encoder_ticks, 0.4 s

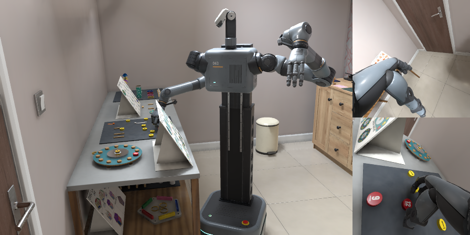R joints -66 -2 38 130 67 -53 -44, 73 -488 31, 0 1 -100, 97 -25 -1, 25, tips 17 18 107, 27 75 109, 6 44 75, -13 40 67. L joints 13 75 24 127 77 -99 33, 477 375 451, 0 0 -100, -100 0 0, 96, tips 17 13 122, 29 -106 123, 6 -107 125, -18 -107 121. Torso joints 721. Base. Camera 1896 459 736, -87 -39 -30, -39 92 -5
1295,2024,2486,3533,2813,1447,1550,25,17,18,107,27,75,109,6,44,75,-13,40,67,2200,2897,2324,3498,2920,923,2428,96,17,13,122,29,-106,123,6,-107,125,-18,-107,121,721,0,0,2048

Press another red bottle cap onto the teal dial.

1310,2029,2478,3501,2814,1463,1524,20,17,21,107,27,71,108,6,44,74,-13,40,67,2200,2897,2323,3498,2920,923,2428,96,17,13,122,29,-106,123,6,-107,125,-18,-107,121,721,0,0,2048
